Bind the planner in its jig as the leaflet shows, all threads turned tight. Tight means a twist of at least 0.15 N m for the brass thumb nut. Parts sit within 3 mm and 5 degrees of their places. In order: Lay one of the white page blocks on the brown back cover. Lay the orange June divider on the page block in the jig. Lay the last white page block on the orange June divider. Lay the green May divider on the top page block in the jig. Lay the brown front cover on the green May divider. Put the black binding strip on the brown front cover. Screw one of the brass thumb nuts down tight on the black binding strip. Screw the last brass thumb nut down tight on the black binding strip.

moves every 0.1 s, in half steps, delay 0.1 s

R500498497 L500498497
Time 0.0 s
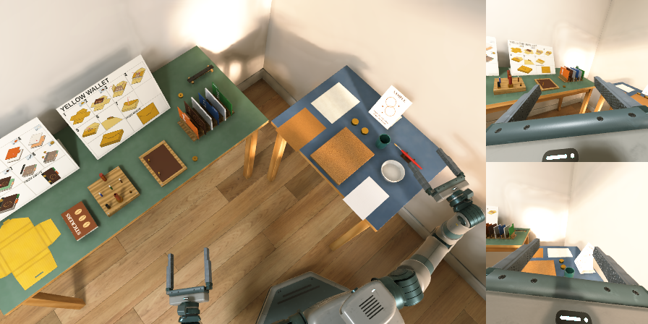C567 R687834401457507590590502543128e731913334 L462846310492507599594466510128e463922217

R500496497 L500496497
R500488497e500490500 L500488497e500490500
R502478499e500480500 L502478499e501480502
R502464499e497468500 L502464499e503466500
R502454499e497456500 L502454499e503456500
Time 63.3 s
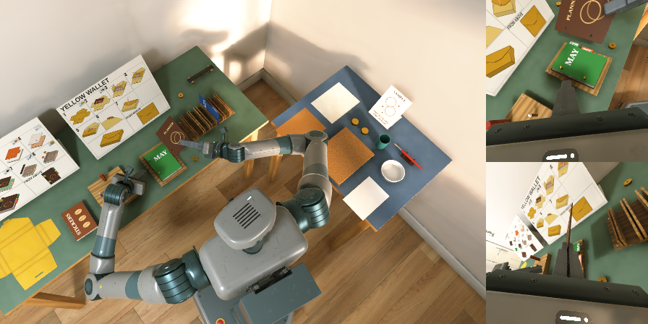C567 R444877432411532532543583535002e588860422 L405888402517576562596500473000e381871283

R463536438470500537500
R463538438470500537500
R465540436470500537500
R467540440472502536500
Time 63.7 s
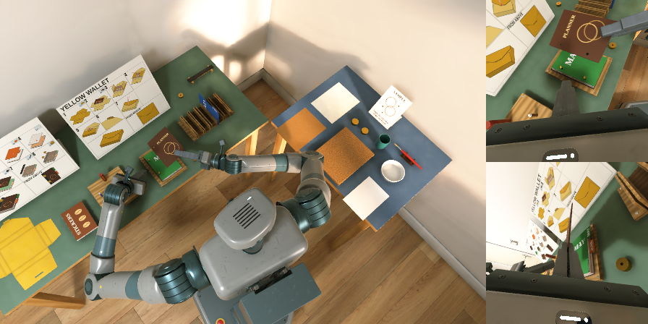C567 R437883422405518527523595519002e586879406 L405888402517576562596500473000e381871283

R476542451477502530500
R485542466484502519500
R494530482493500510500
hold
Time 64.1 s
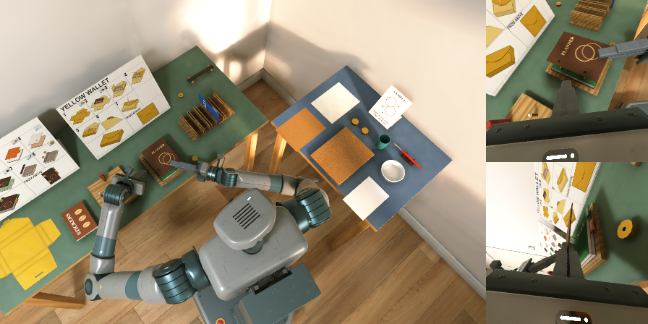C567 R432891413404504526506600505002e581894385 L405888402517576562596500473000e381871283

hold
hold
R502498499
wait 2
R504500499498502501500
R504504499
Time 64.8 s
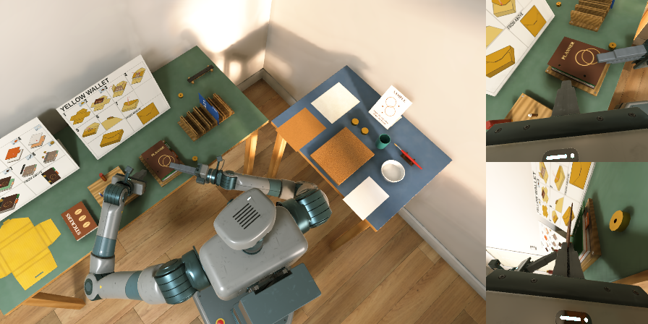C567 R432893413404503526504600504002e581895381 L405888402517576562596500473000e381871283

R504510499500500500500
R502510499505500496500
R500506497512500486500
R500500497519500478500
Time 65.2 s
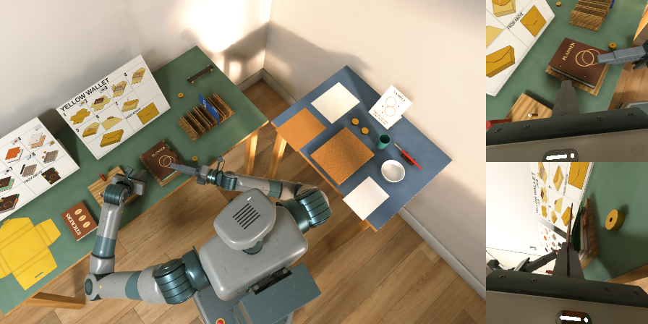C567 R432895413404503527504600504002e581896380 L405888402517576562596500473000e381871283

R502496499517500480500
hold
hold
hold
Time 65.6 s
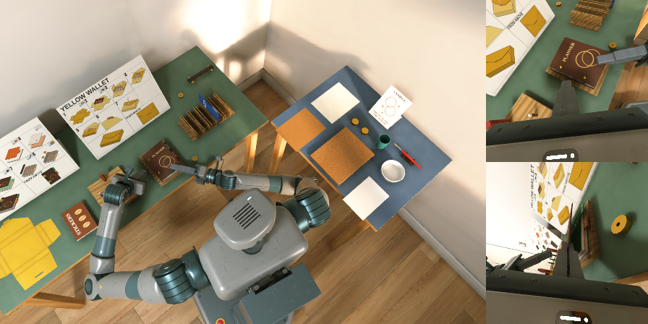C567 R432895412405511528515598513002e581892388 L405888402517576562596500473000e381871283

hold
hold
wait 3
R503498500500500500510 L489484488500494500540
R503498500500500500508 L473468478500490500540
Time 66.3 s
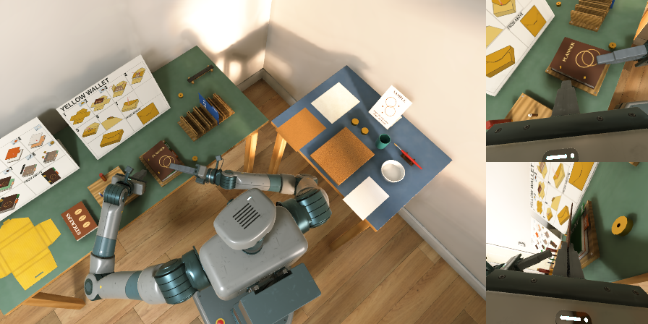C567 R432895412405511528515598513002e581892388 L405888402517576562596500473000e381871283

L453448460500482500532
R506500498 L439434451499478498500
R524496492 L427422442499472498500
R546490485 L422418439498470501500
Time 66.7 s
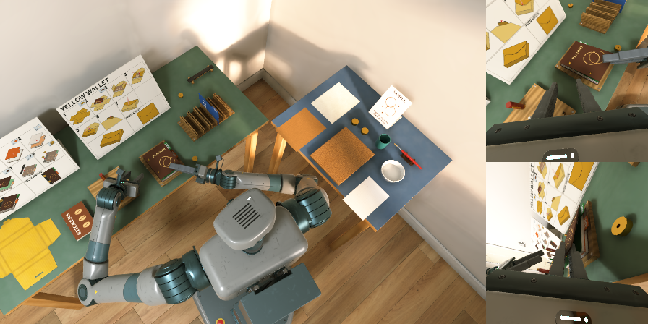C567 R432895412405511527515598513010e581892388 L397880395511576564599500484044e378867279

R564476482 L423418437498472501500
R568460484502498499530 L429422441498474501500
R560438500505494496500 L440436453500478500500e477462470
R555426524511488492500 L455452466500484500500
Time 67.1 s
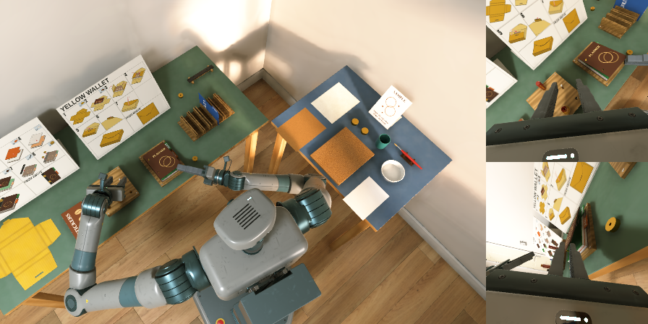C567 R442891410405512527516598513028e590890388 L384866385500577564600500500044e372858271

R567444553521478484500 L476474481500490500500
R587472577529470478500 L488486491
R596494585532468476500
R596502585530468477500
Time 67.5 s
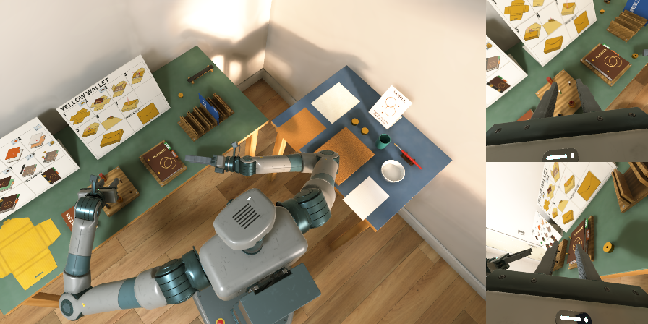C567 R452883416403517519522594525040e602872407 L379862382496577564600500506044e369854268

R587504577528470477500
R582504573526472478500
R577504570524474479500
R576504568524474479500
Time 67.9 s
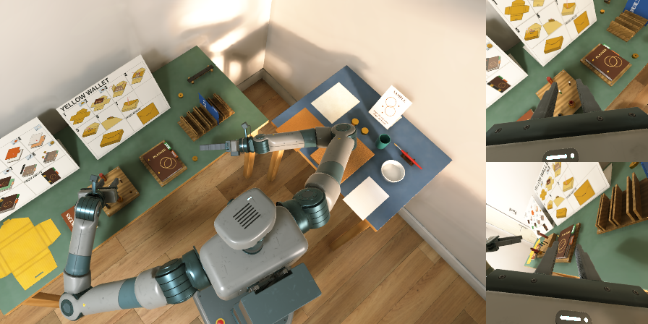C567 R468883432404529504528584547040e613842423 L379862382496577564600500506044e369854267

R580504570524474479500
R586504575526472478500e506378528
R595506584529470476500e504390519
R603508591534466472500e501400514
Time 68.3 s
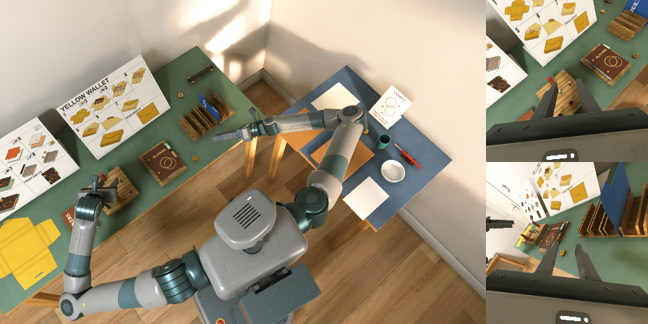C567 R482884444408540495528572563040e616819429 L379862382496577564600500506044e369854268

R611508599536464471500e492416513
R615508604536462468500e490430510 Le501502504
R616508605536462468500e486446511
R616510605538462467500e480458513
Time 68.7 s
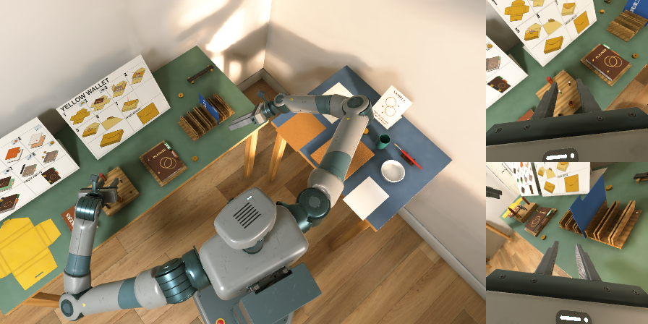C567 R501886461419556487523553582040e617804431 L379862382496577564600500506044e370854267

R615508607539462468500e475466514
R616506605537460470500e469474516
R615506607537460470500e471492514
R614506609537460470500e469504516
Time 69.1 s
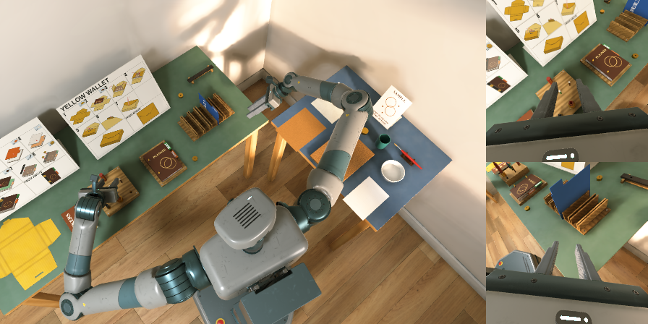C567 R522888479434573484510530595040e615798432 L379862382496577564600500506044e370854267

R613506608537462470500e463506518
R612506606536464471500e459504518
R597504593534468475500e458504521
R575504574527474480500e464502515
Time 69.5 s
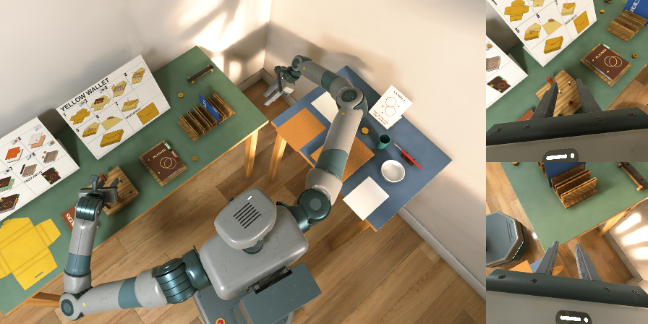C567 R542889498451586488492510599040e610798435 L379862382496577564600500506044e370854267

R546502548518482487500
R521502524510490493500
hold
R499500498
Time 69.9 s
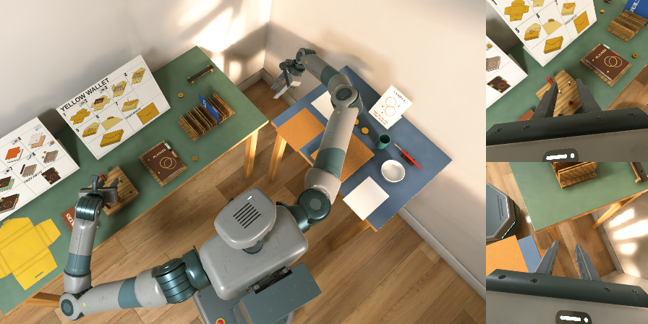C567 R550889506458591492483501598040e606798436 L379862382496577564600500506044e370854267

hold
hold
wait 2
R498498497
hold
